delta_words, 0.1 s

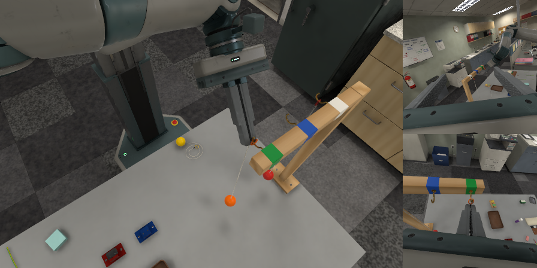R 94 420 233, 27 67 -69, -91 -5 -41, 3. L 317 194 689, -23 7 -97, -96 13 24, 128. Camera 1729, 0 87 50, 100 0 0

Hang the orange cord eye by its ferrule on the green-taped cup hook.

R right 2 down 6 near 4 tipnear 10 ccw 1 tipright 6 close 3 L right 0 tipaway 0
